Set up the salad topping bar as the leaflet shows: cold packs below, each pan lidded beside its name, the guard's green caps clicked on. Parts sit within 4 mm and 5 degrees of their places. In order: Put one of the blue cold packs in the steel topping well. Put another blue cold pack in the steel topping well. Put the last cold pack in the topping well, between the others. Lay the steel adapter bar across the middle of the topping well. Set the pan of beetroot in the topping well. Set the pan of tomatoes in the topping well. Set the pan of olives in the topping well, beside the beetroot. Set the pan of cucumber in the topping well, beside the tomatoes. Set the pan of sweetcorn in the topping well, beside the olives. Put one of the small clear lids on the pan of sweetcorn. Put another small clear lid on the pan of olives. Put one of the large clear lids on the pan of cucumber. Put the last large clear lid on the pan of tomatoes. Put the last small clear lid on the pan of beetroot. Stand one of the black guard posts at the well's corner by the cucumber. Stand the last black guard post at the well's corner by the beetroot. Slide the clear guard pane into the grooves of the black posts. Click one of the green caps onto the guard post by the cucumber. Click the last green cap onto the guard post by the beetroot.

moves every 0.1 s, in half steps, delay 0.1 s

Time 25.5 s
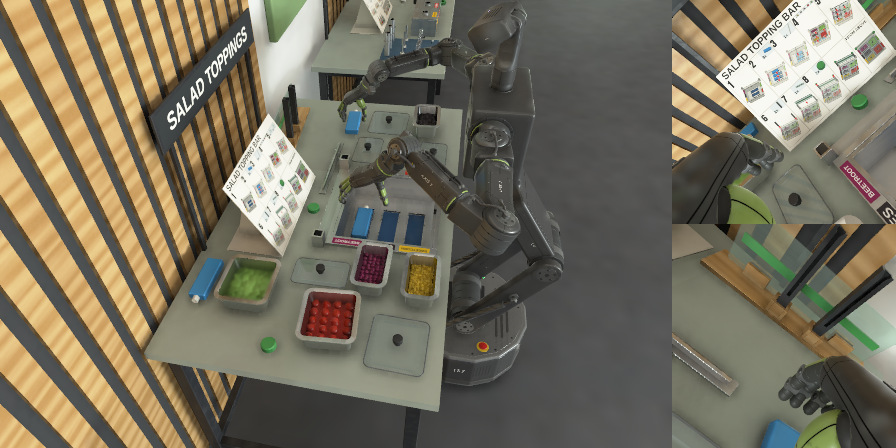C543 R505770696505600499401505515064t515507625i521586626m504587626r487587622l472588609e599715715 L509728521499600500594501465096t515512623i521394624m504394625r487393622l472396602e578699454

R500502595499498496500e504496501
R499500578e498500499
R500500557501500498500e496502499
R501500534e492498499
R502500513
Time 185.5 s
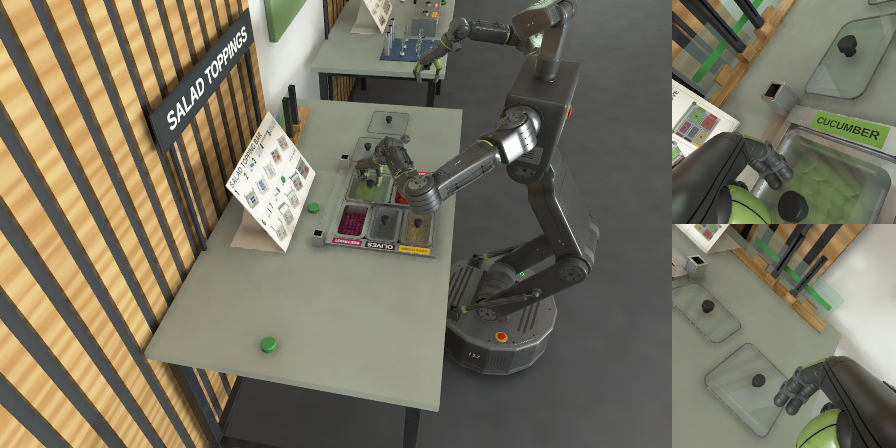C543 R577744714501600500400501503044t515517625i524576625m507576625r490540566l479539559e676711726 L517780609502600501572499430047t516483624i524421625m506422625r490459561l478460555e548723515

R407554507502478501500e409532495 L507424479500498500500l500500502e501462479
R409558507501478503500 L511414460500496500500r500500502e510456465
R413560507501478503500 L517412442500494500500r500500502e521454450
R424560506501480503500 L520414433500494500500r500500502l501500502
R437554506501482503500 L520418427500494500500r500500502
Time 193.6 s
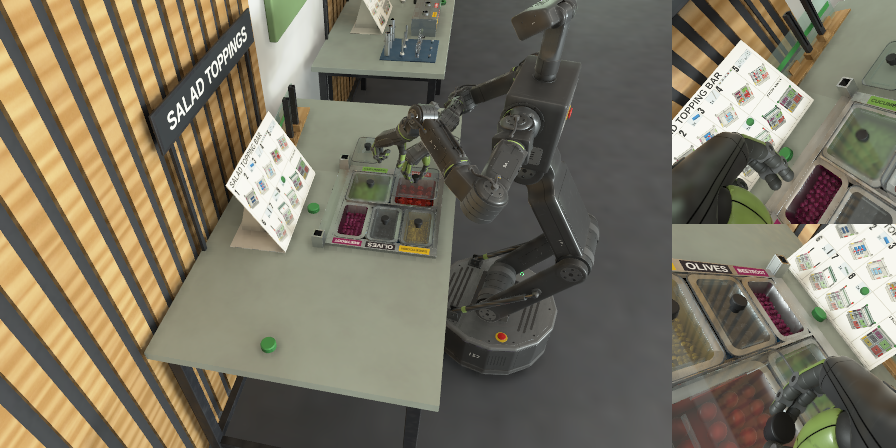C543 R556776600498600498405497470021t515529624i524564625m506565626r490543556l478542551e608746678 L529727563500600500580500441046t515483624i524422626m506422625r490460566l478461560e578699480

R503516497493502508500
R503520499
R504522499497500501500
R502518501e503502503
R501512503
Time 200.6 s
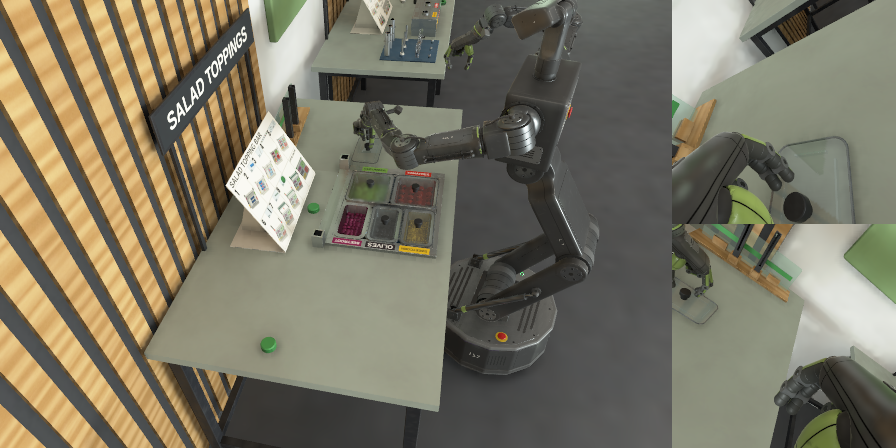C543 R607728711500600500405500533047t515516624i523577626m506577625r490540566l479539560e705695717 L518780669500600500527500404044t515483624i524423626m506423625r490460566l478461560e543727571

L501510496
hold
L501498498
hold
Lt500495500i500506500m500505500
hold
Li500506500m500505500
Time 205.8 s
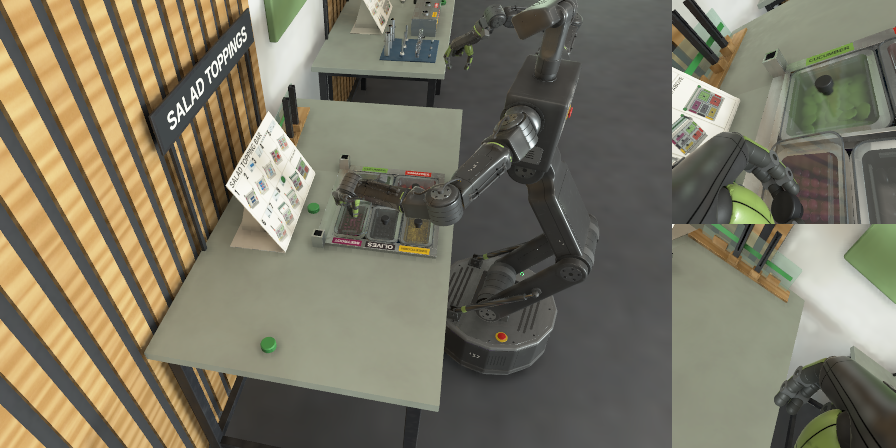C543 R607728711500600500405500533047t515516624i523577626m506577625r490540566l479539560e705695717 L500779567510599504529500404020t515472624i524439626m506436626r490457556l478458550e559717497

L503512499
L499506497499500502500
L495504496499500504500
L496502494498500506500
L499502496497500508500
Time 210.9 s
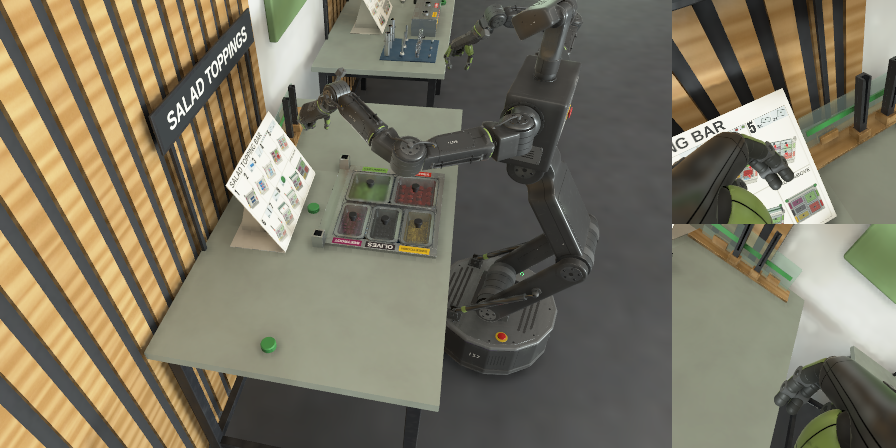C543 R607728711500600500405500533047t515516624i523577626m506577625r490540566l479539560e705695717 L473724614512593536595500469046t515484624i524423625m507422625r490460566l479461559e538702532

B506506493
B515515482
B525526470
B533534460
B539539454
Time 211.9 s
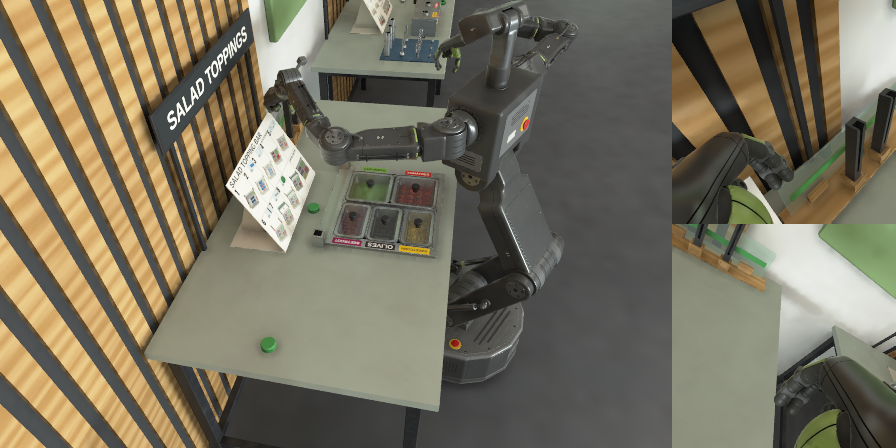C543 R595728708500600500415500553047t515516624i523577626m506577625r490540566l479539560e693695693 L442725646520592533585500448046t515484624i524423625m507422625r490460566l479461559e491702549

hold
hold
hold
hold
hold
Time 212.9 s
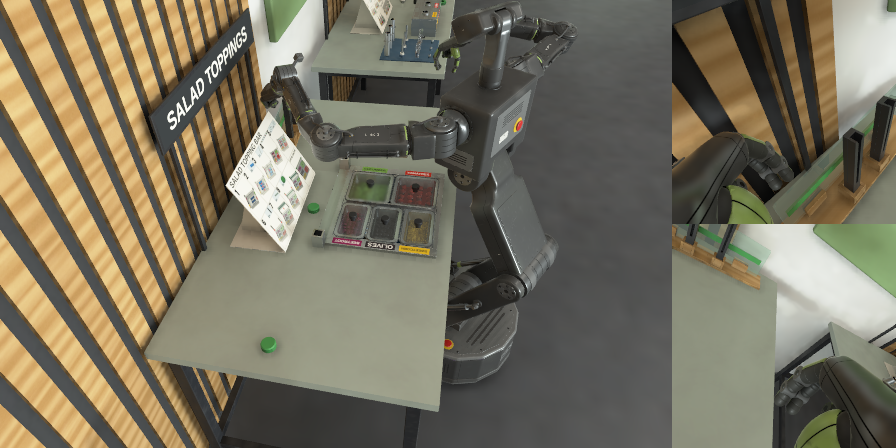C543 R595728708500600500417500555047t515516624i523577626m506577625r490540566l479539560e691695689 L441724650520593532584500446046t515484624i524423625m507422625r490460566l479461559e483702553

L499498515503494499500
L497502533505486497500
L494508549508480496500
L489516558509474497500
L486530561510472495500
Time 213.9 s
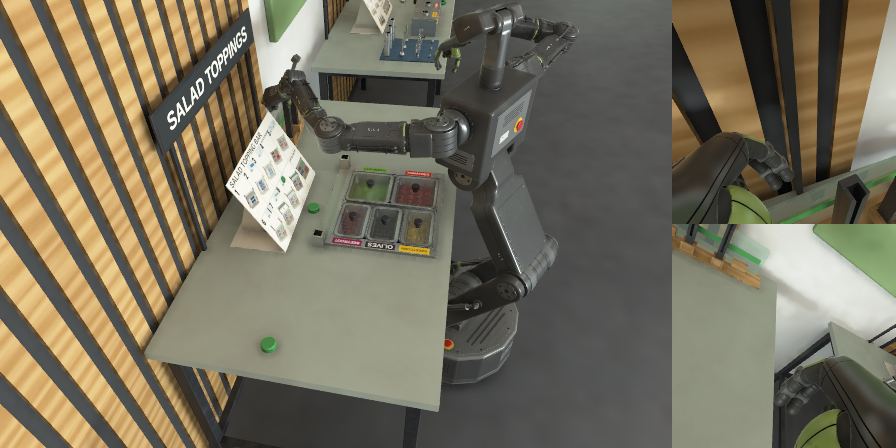C543 R596728709500600500417500556047t515516624i523577626m506577625r490540566l479539560e691695689 L436736670510586550598500480046t515484624i524423625m507422625r490460566l479461559e486707570

L500512500
L501500498500498500500
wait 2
L501498498
hold
L503504505t500497500i500501500m500502500
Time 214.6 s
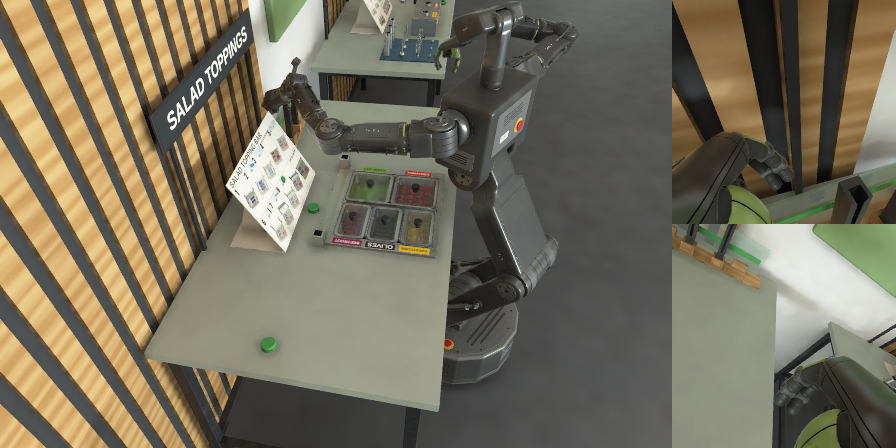C543 R596728709500600500417500556047t515516624i523577626m506577625r490540566l479539560e691695689 L436738671508585551599500485046t515484624i524423625m507422625r490460566l479461559e486709571

L508516520t500491499i500504500m500505499r500500499l500500499
L515530537t500496500i500502500m500502500r499500500l501500500e513508536
L518540548t500491499i500505500m500505499r500500498l500500498e518508546
L517542550502500501500t500504500i500499500m500499500r500500501l500500501
L513540542i500499500
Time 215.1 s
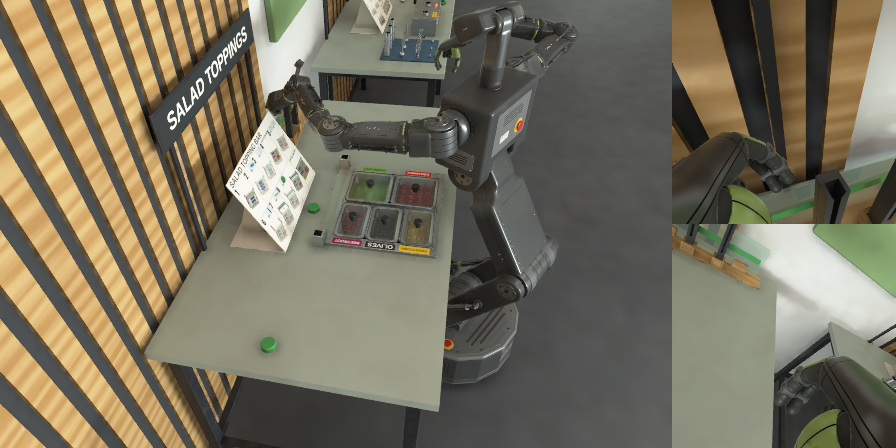C543 R596728708500600500417500556047t515516624i523577626m506577625r490540566l479539560e691695689 L438744679508585551599500484037t515478624i524426625m506426625r490460565l479461559e489711578

L508532532t500506501
L504524525
L504514514
hold
L501498498
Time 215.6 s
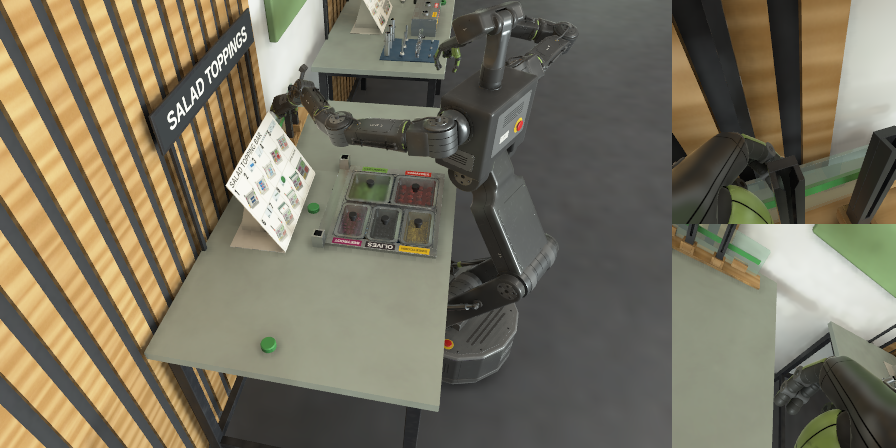C543 R596728709500600500417500556047t515516624i523577626m506577625r490540566l479539560e691695689 L440753688508585552599500484042t515482625i524425625m507425625r490460566l478461560e493714588

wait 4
L499496496
hold
hold
hold
Lt500487500i500512500m500511500
hold
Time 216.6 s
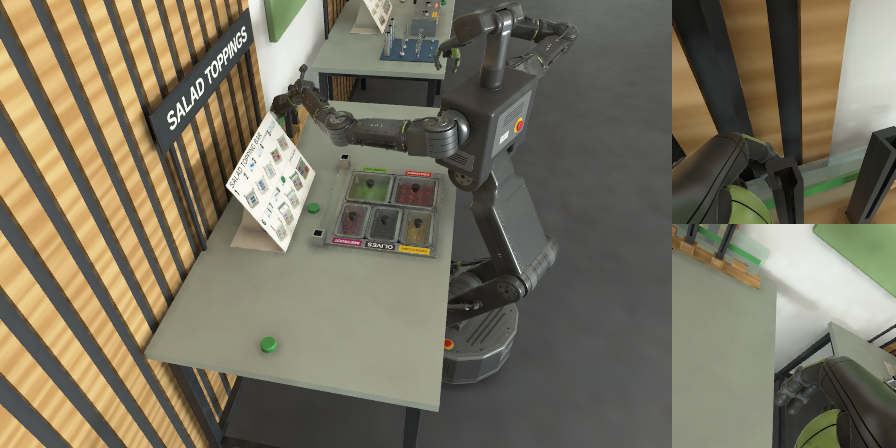C543 R596728709500600500417500556047t515516624i523577626m506577625r490540566l479539560e691695689 L440752688508585552599500485042t515482625i524425625m507425625r490460566l478461560e494714588

Lt500487500i500512500m500512500
Lt500496499i500502500m500501500
Lt501486496i499506498m499505498r500500498l501500498
Lt503473489i498513495m499510495r500500497l501500497
Lt504466484i497518493m499516492
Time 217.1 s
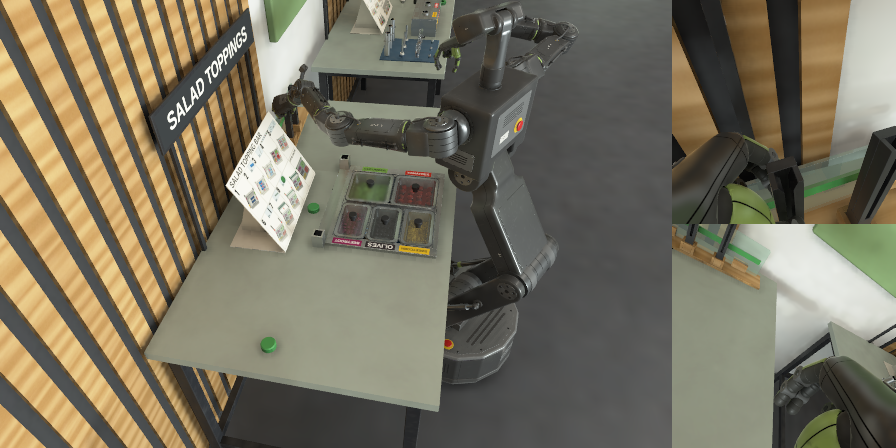C543 R596728709500600500417500556047t515516624i523577626m506577625r490540566l479539560e691695689 L440752688508585552599500485020t515470624i524435626m506435625r490460565l479461559e494714588

Lt504468485r500500497l501500497
R492500493501496503500 L501486498t504468485i497520493m499517493r500500497
R475504485503490505500 L501466498l501500498
R460510476506482508500 L501446496r500500497l500500498
R446516467507476511500 L499438496t505468485l500500498
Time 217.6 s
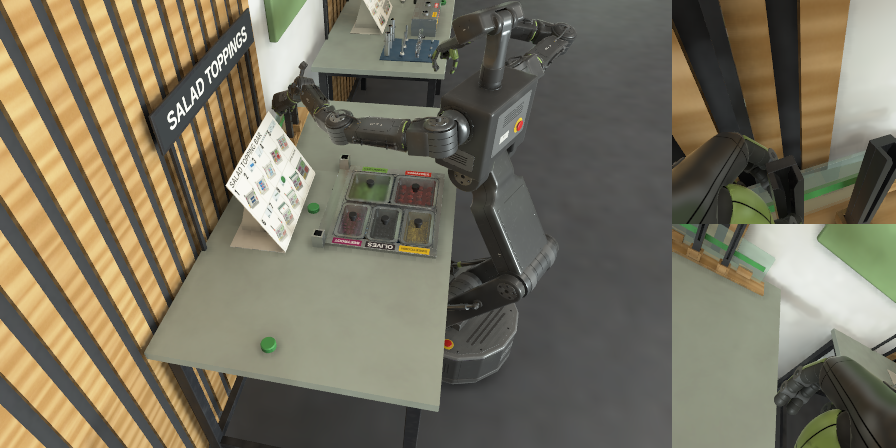C543 R592729707497600501414497551047t515516624i523577626m506577625r490540566l479539560e690696691 L440748688508585552599500485017t514468624i523436625m505436625r490460561l480461555e493713588

R437520460508472515500 L504446493500504500500
R434524459507470517500 L511464491499510502500r500499497l500499498
R434524457507468517500 L518478483497518503500
R436526453506468519500 L526482473499526504500
R438528452506468521500 L534484467498532506500e478500446
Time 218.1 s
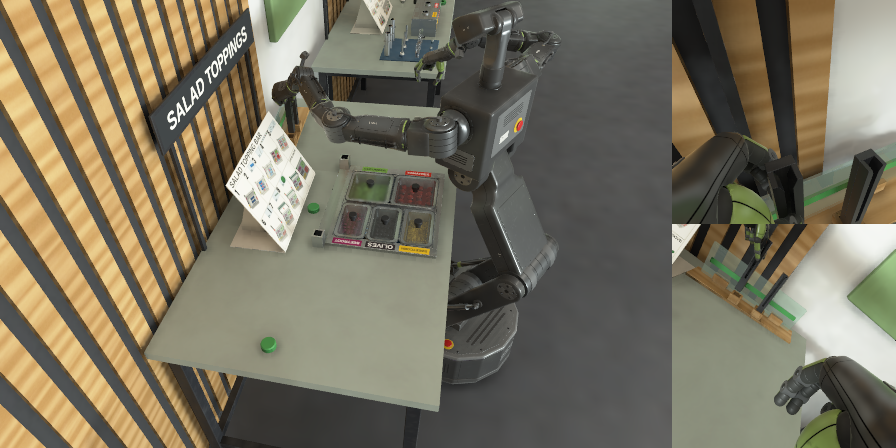C543 R574736697482598504405482525047t515516624i523577626m506577625r490540566l479539560e682705697 L443738686511586550597502475017t514468624i523436625m505436625r491459557l479460552e491709585

R443530451504468520500 L541488461498536506500r499499499l500499499
R445532450502468518500 L545486460498538506500
R447534451502468520500 L548488459498538506500
R447534451500468519500 L548488457500538506500
R447536451498468518500 L549490455500538506500r500498499l500499500
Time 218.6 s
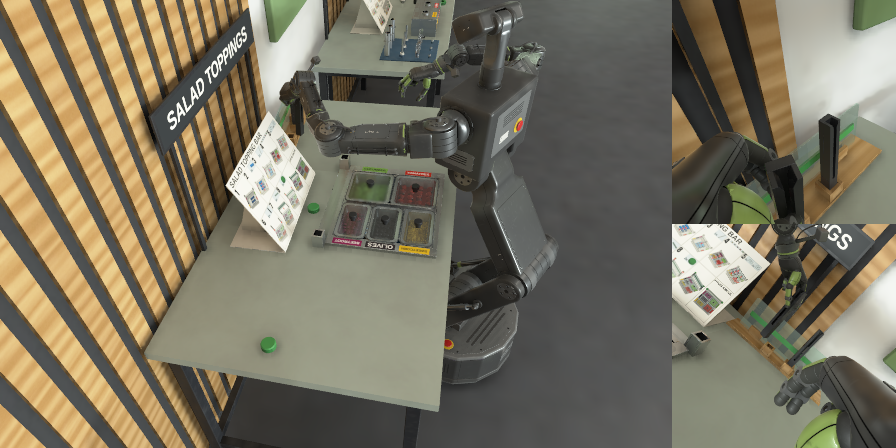C543 R558745684464593498407464495047t515516624i523577626m506577625r490540566l479539560e673717701 L455736676521588543583507444017t514468624i523436625m505436625r490458556l478459551e486710569

R444536447497466520500 L551492454500538506500
R442536447497468520500 L554494453500540506500
R443534449496470518500 L554496453500540506500
R446532452495472515500 L554496453500538506500e498502455
R454526461496478513500e448534497 L554496453501538504500e500502456
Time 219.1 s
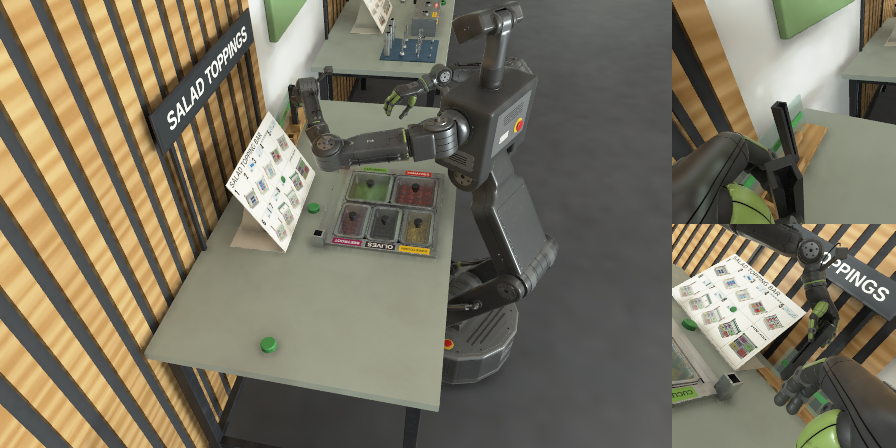C543 R542755669452586482419449470047t515516624i523577626m506577625r490540566l479539560e659732702 L469735663529590533557512419017t515468624i523436625m505436625r490457556l478458551e484712555

R467518472497484509500 L552498452503538505500e501504458
R480510483498490506500 L552500452503538505500e503508459
L552502452503538505500
R501498498 L551504454503538505500
L549504455504538506500
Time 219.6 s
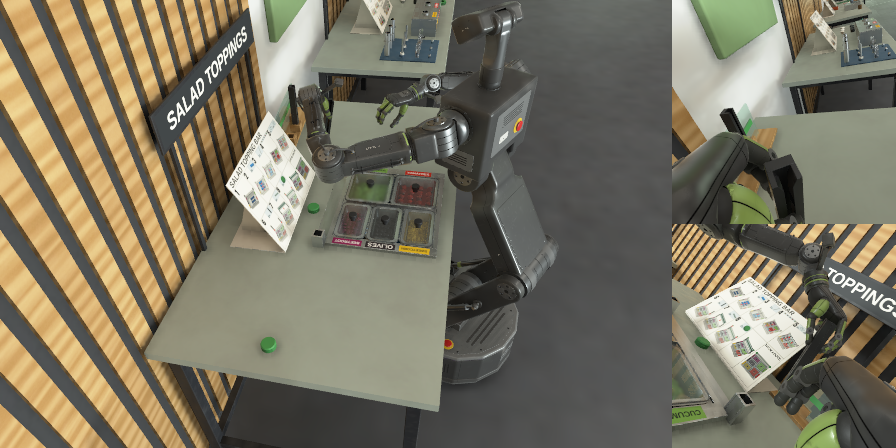C543 R535758663449583475426443463047t515516624i523577626m506577625r490540566l479539560e650739701 L483736650534591524525516405017t515468624i523436625m505436625r490457556l478458551e485714543

L546506458504538506500
L543508460505538504500
L540508463503536503500t503468485i498520492
L534508467503532503500
L528506474503526503500
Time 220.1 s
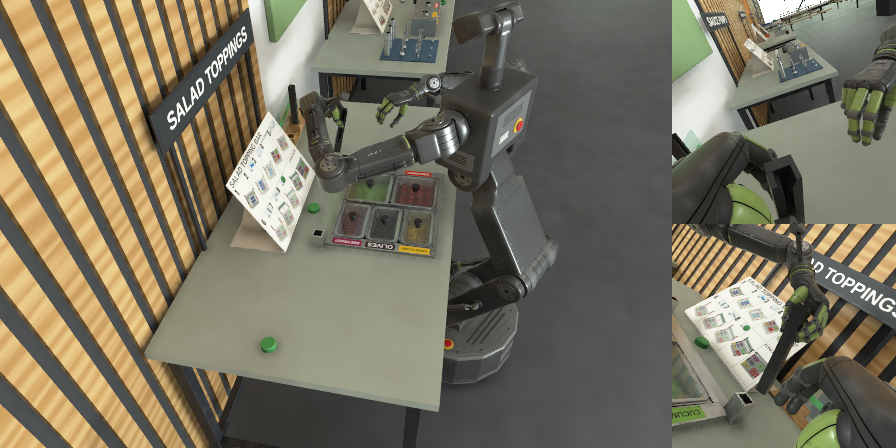C543 R535758664449583475426444463047t515516624i523577626m506577625r490540566l479539560e650739701 L494738640536592517494520402017t515468624i523436625m505436625r490457556l478458551e486717536

L521504482503520503500
L512500489502512501500
L506498494500506500500
hold
hold
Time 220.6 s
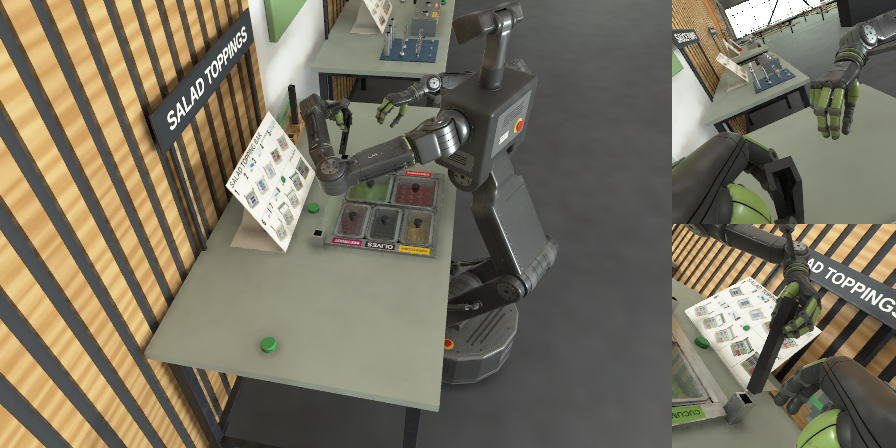C543 R535758664449583475426444463047t515516624i523577626m506577625r490540566l479539560e650739701 L498740636536592513478522405017t514468624i523436625m505436625r490457556l478458551e487719535

hold
hold
L502498501
R504498501 L504498501
hold
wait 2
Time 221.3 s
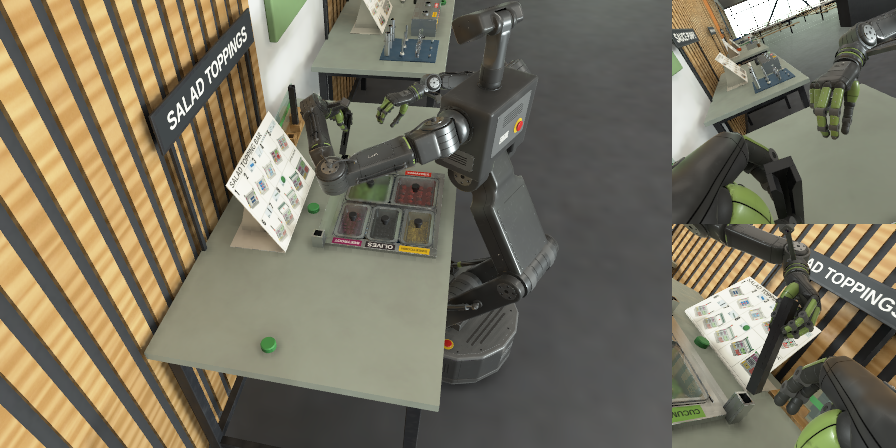C543 R535758664449583475426444464047t515516624i523577626m506577625r490540566l479539560e650739701 L498740636537592513478522405017t514468624i523436625m505436625r490457556l478458551e487719535

L511502499501502503500
L517506499503504505500
L513510500503504505500
L506512500
L505512497
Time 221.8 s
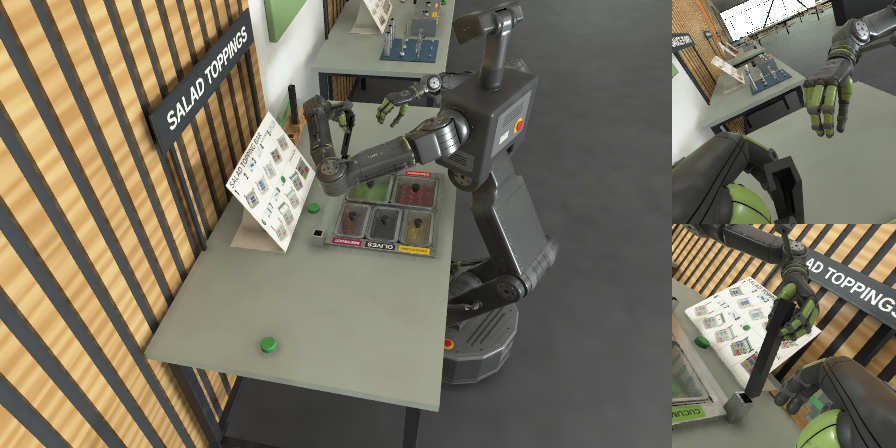C543 R536758664449583475426444464047t515516624i523577626m506577625r490540566l479539560e651739701 L500742636534593513475522406017t514468624i523436625m505436625r490457556l478458551e487719535

L504510495
R501498498 L504506493
L507500492
L508498490t505468486m500516492
L506498489
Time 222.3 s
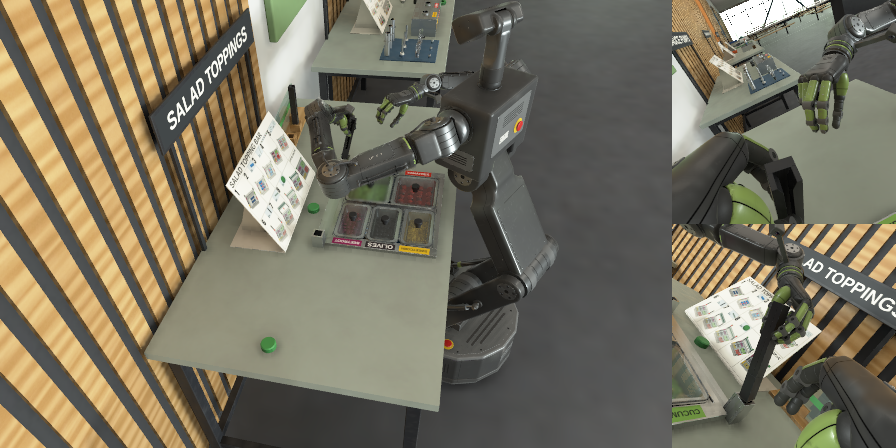C543 R535758664449583475426444464047t515516624i523577626m506577625r490540566l479539560e650739701 L501745635534593513475523406017t514468624i523436625m505436625r490457556l478458551e488720533

L503496497494500498500
L497496508491500495500
L493496515490500492500
L490496516488500492500
L493496515487500494500
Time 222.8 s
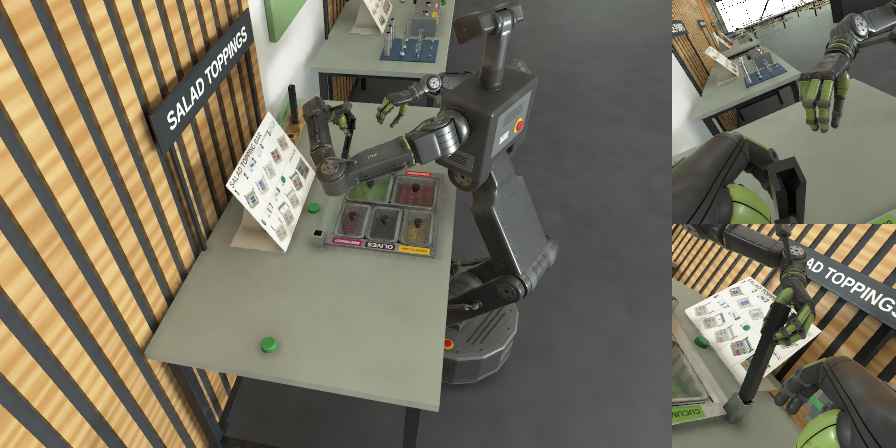C543 R535758664449583475426444464047t515516624i523577626m506577625r490540566l479539560e650739701 L500745636538592507476518405017t514469624i524437625m505437624r490457556l478458551e487720536

L496498513489500494500
L494498511491500495500
L495500509493500496500
L495502509493500496500e497492522
L495500509493500496500
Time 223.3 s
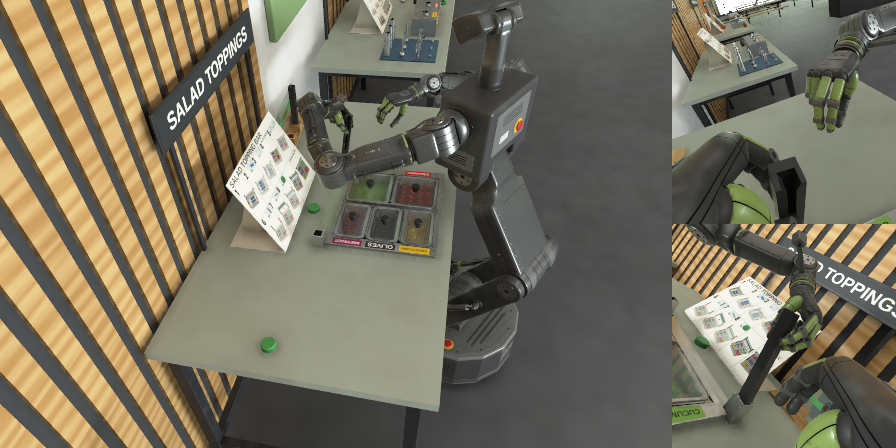C543 R535758664449583475426444463047t515516624i523577626m506577625r490540566l479539560e650739701 L499745639543590499476510403017t514469624i524437625m505437624r490457556l478458551e486720544

L494500511493500496500
L497502509492500497500
L497500509492500497500
L494500511491500495500
L492502512491498495500
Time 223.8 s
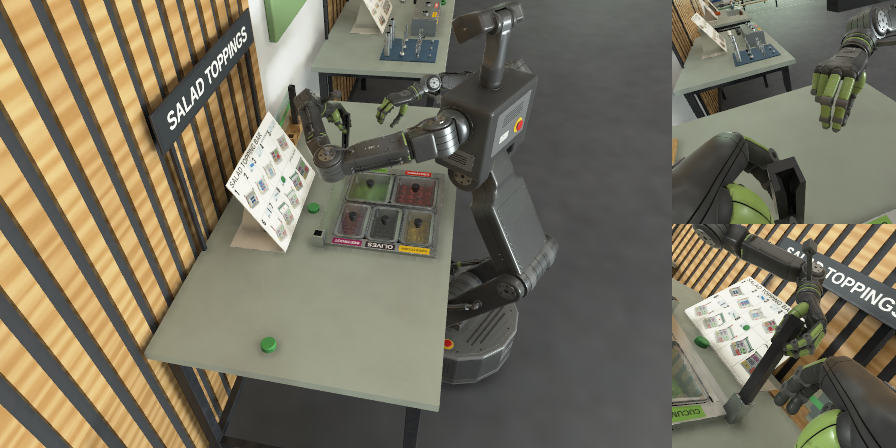C543 R535758664449583475426444464047t515516624i523577626m506577625r490540566l479539560e650739701 L497745642546588492477504403017t514469624i524437625m506437624r490457556l478458551e485719550

L494504513493498496500
L497502508
hold
hold
L501510498
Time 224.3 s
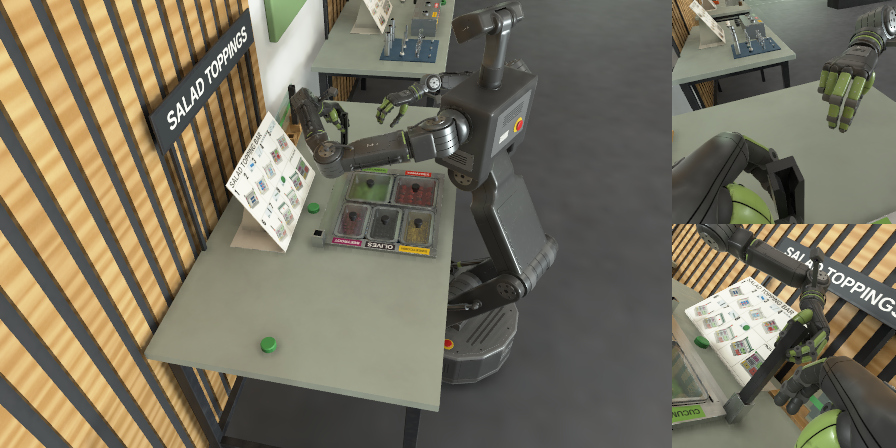C543 R535758664449583475426444464047t515516624i523577626m506577625r490540566l479539560e650739701 L495747644549587489477501403017t514469624i524437625m505437624r490457556l478458551e485718555

L500526500
L502532501
L502530501
L503526499
L503520499
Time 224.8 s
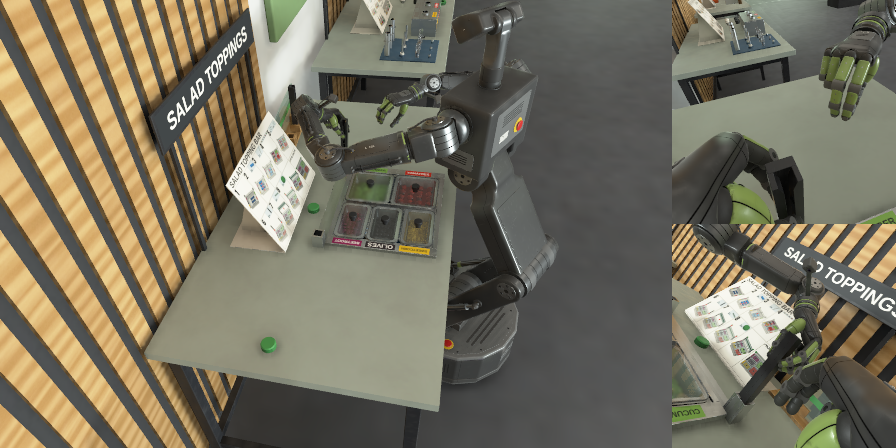C543 R535758664449583475426444464047t515516624i523577626m506577625r490540566l479539560e650739701 L495753644549587489477501403017t514468624i524437625m506437624r490457556l478458551e486721555

L503510499
hold
hold
R506498508499508497500t500501500i500499500 L503508499t504475491i498515495m500512495
R513494517499516496500t500507499i500496499m500497499r500500499l500500499 L501506498t501491498i499505499m500504499
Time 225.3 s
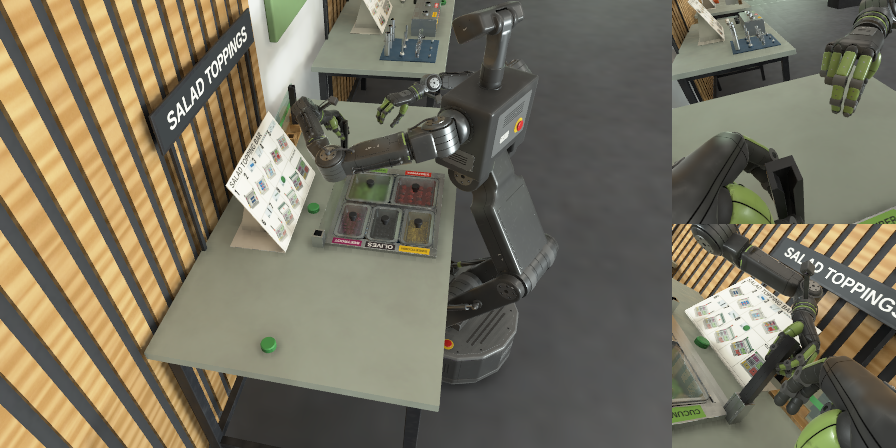C543 R535758664449583475426444464047t515516624i523577626m506577625r490540566l479539560e650739701 L495755645549587490477501403017t514469624i524437625m506437624r490457556l478458551e486722555

R519490525497522495500t500501500i500499500m500499500r499500500 L489494501t500501500i500499500m500499500
R523488533496528494500t500509499i500496499m500495499r500500499 L475480504t499503500i500497500m499497500
R525488538494532492500t499499500i500501500m500500501r500500501 L463466509500500500500t499504500i500495500m500495500
R526486541494536492500l501500500 L459456509t500512499i500487500m500487500r500502504l501502503
R530486544494536492500 L457450509i500490500m501491501l500501503
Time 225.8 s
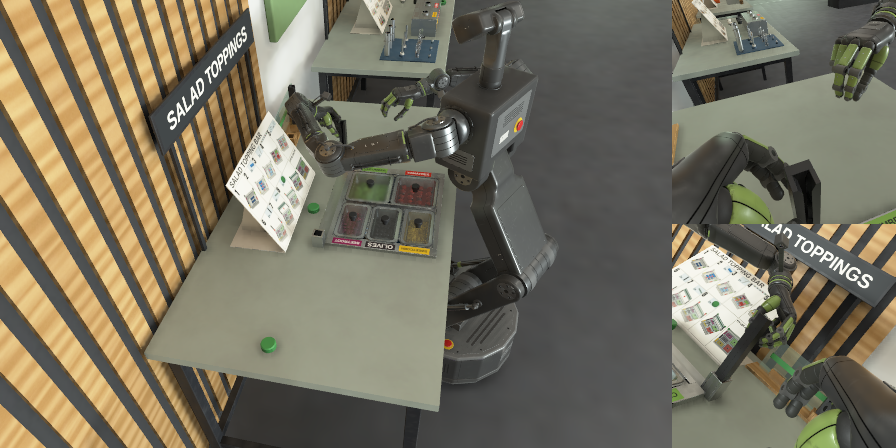C543 R541756673450585485416448486038t515522624i523574625m506574625r490540566l478539559e658736701 L489750646549586489477501403026t514473624i524432625m506433625r490457556l478458551e486720558

R531488546492536491500m500501500 L454448504501498503500t501508500i500494500r500502507l500501504
R530488548492536493500 L467454491501492504500t500502500l500501502
R532490549492536493500 L481462475501486509500i500501500r500500502l501502504e491478463
R534490549492536493500 L493464453502480513500r500500502l501501504e489478425
R534488549492536493500 L503464435501474515500r500500502e495484401
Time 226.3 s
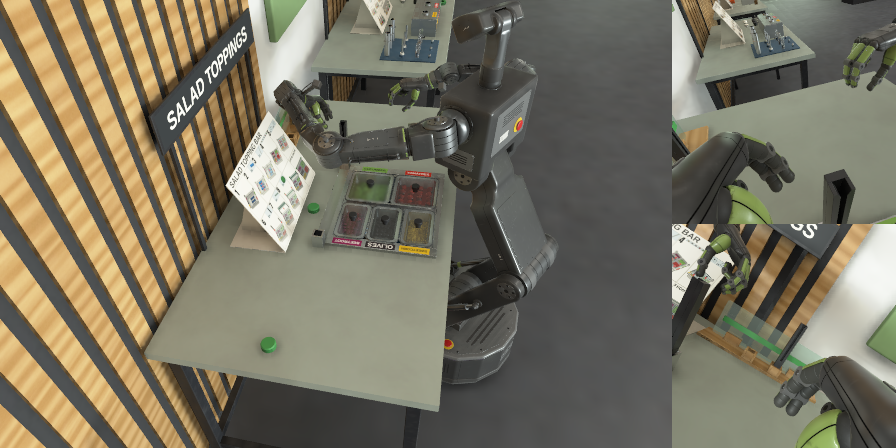C543 R549754687453588495413454519042t515519624i523575625m506576626r490540566l479539559e667735698 L480739644546589493485501401043t515482624i524424625m506425626r490459563l478461557e485713559

R533488551491536495500 L506466424501470517500e502486393
R534490556491536497500 L508468420500468519500r500500502l500500501e510478387
R535494558491536497500 L509472417500468519500
R535492558491536497500 L510474415499468516500r500501501
R535492558491536497500 L508476414496470518500
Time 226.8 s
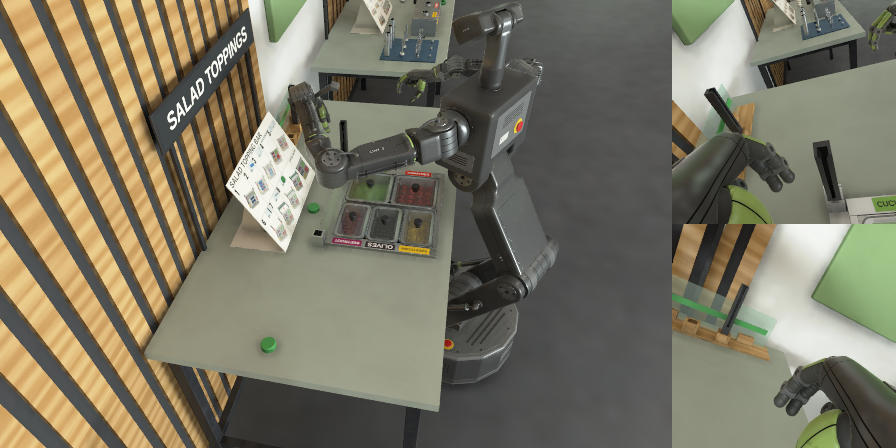C543 R558751703456590503423461551042t515519624i523575625m506576626r490540566l479539559e673731696 L481731623530595505514501401043t515482624i524425625m506425626r490459566l478461560e486708530

R537494561491536497500 L508480414494470517500
R537494561490536499500 L510482415494468517500
R537494561489536501500 L509486417492468516500
R538492561491536501500 L510490421492470516500
R538494561491536501500 L508492427490470516500
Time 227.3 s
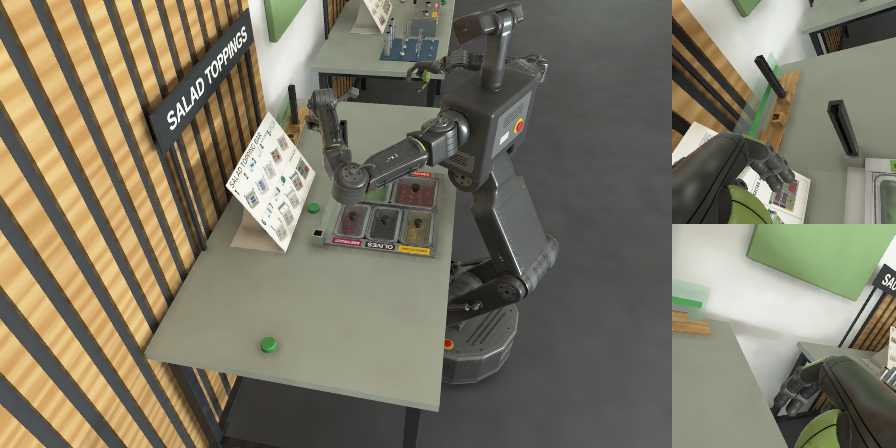C543 R567750720459591508445468577042t515519624i523575625m506576626r490540566l479539559e677728695 L482727601512599506543500409043t515482624i524425625m506425626r490460566l478461560e498702505

R538496561489536503500e504488499 L506496437491472514500
R538496561491536503500 L506498449492476512500
R538494561492536504500 L505498461493482508500
R537496561491536503500 L503498473494488504500
R537496561490536505500 L501498485497494503500
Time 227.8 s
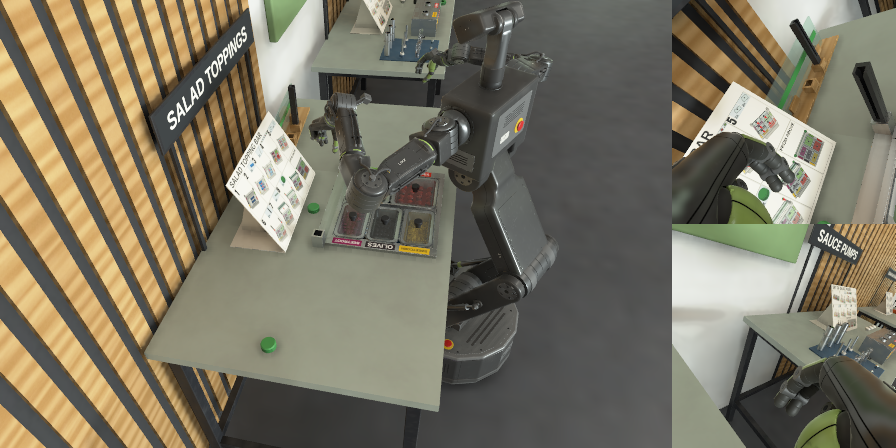C543 R578749737460591514475475594042t515519624i523575625m506576626r490540566l479539559e678726695 L483727586501600501562501421043t515482624i524425625m506425626r490460566l478461560e508699494

R537496559492536506500
R537498559494536506500
R535498558493536508500 L502498501
R536498556493536508500
R535500554493536508500
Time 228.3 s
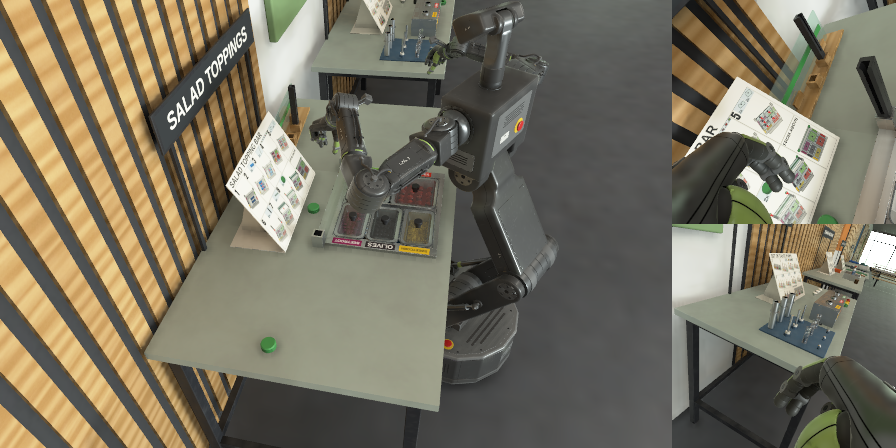C543 R587749754459589520510483598042t515519624i523575625m506576626r490540566l479539559e676729696 L483727585500600500563500422043t515482624i524425625m506425626r490460566l478461560e509699493

R535500554495536509500
R533500553495536509500e476510509
R532500551495536509500
R532500549497536509500
R532500549497538509500
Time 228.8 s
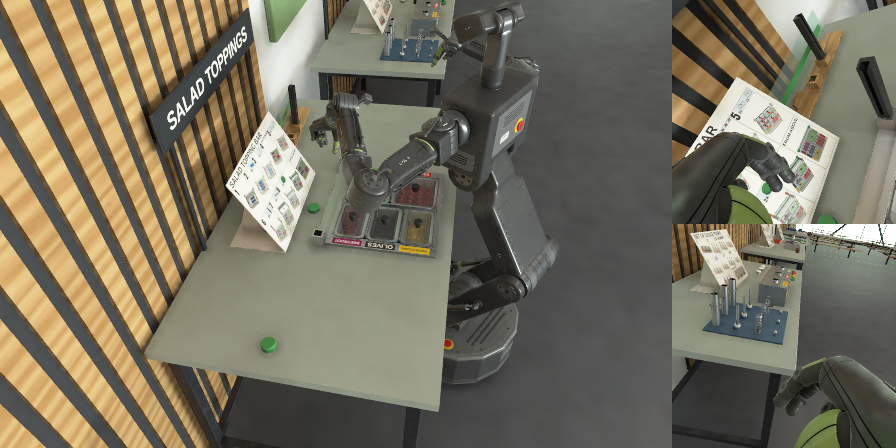C543 R596749769460587528543490590042t515519624i523575625m506576626r490540566l479539559e670732697 L483727585500600500563500422043t515482624i524425625m506425626r490460566l478461560e509699493

R531502546497538509500
R528502543499536510500
R526502541501534509500
R524502535501532509500
R520502530499528508500
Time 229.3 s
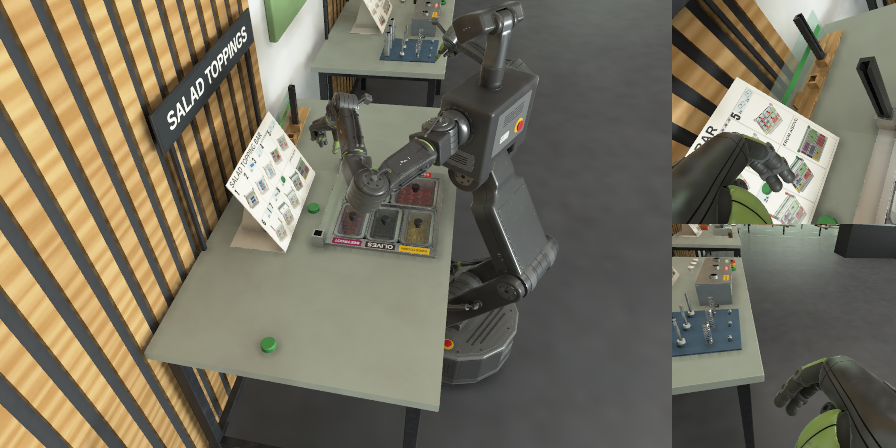C543 R603750782464584540571497571042t515519624i523575625m506576626r490540566l479539559e661736700 L483727586500600500563500422043t515482624i524425625m506425626r490460566l478461560e509699493

R516500522500522506500
R510500514501516504500
R506498506
hold
hold
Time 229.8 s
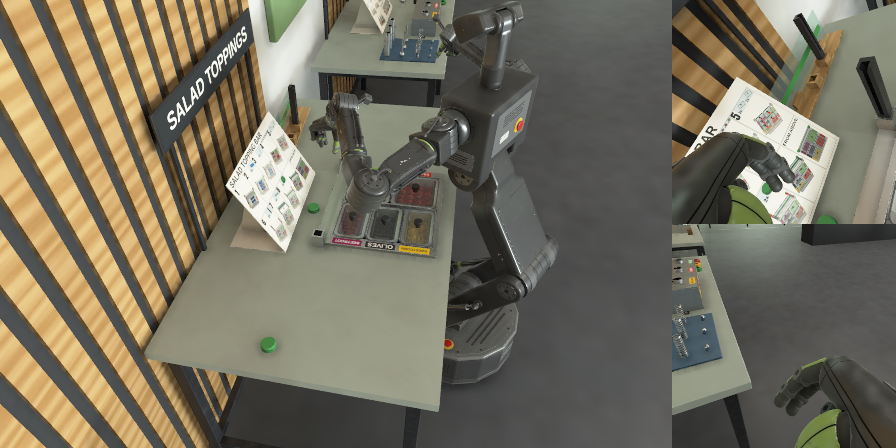C543 R606751788467583545580500559042t515519624i523575625m506576626r490540566l479539559e655737701 L483727586500600500563500422043t515482624i524425625m506425626r490460566l478461560e509699493

hold
hold
hold
L499500497
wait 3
B500501503
B500502511
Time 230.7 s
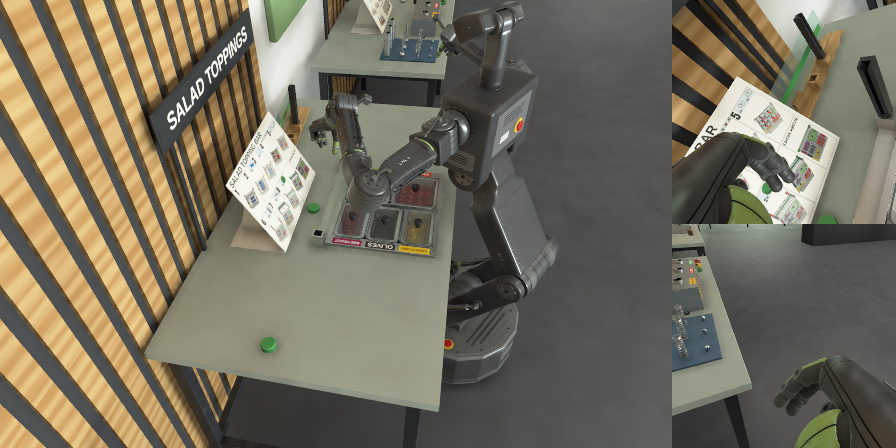C543 R606751787467583545580500560042t515519624i523575625m506576626r490540566l479539559e655736701 L483727585500600500563500422043t515482624i524425625m506425626r490460566l478461560e509699493

B499504522
B499506534
R499496496 B499509544
B498511554
B498512562
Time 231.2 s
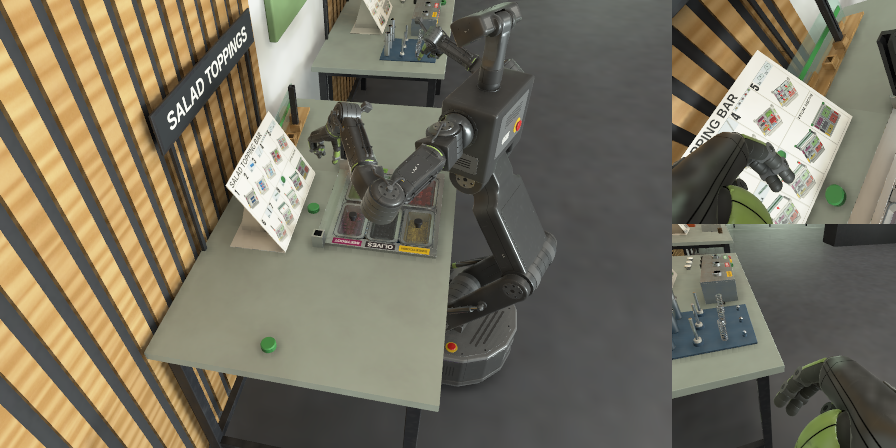C543 R581751784461583540573500569042t515519624i523575625m506576626r490540566l479539559e642736703 L482727568500600500571500430043t515482624i524425625m506425626r490460566l478461560e517699481

B497513569
B497514574
B497515577
B497515578
B497515577
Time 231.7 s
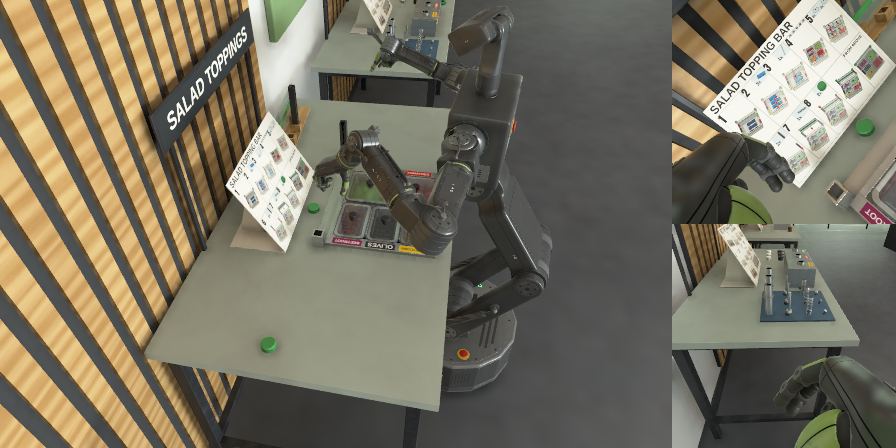C543 R525751762452583529552500586042t515519624i523575625m506576626r490540566l479539559e606736701 L487727528500600500588500452043t515482624i524425625m506425626r490460566l478461560e544699455

L503498499 B497515575
B497514571
B498513565
B498511558
B498509549
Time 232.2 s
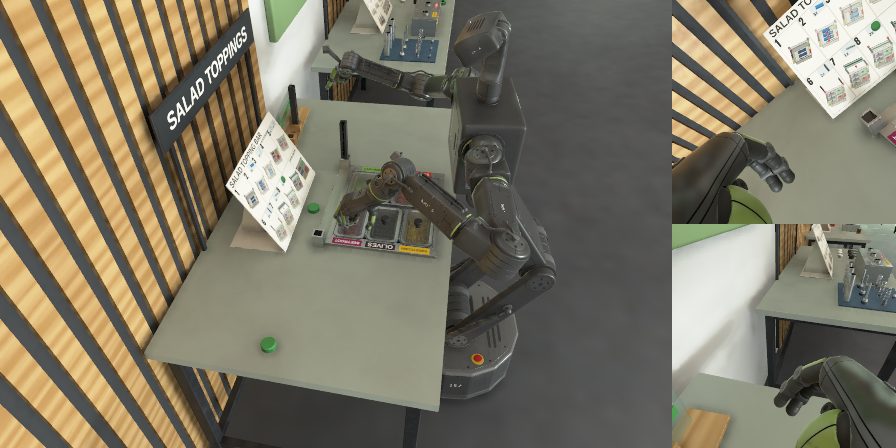C543 R477751727446583515527500596042t515519624i523575625m506576626r490540566l479539559e571736690 L503727491500600500597500477043t515482624i524425625m506425626r490460566l478461560e578699436

B499507538
B499505527
B499503516
hold
hold
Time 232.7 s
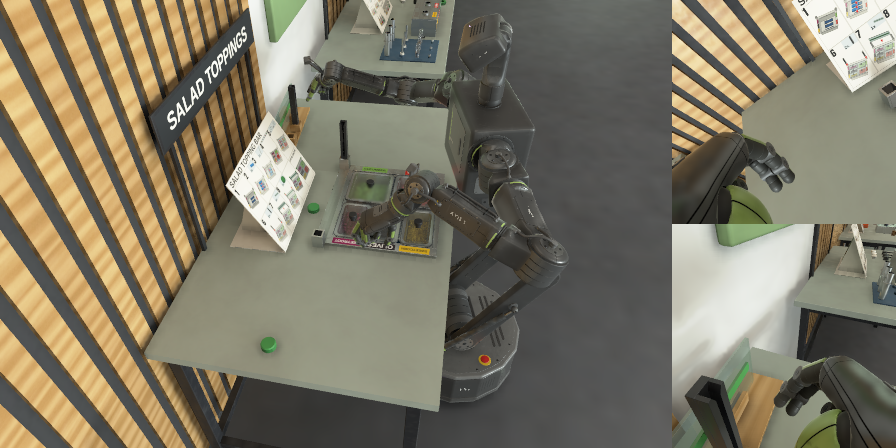C543 R461751709445583509516500599042t515519624i523575625m506576626r490540566l479539559e556737681 L513727478500600500599500488043t515482624i524425625m506425626r490460566l478461560e596699430

hold
hold
hold
hold
R485510499
R468524502
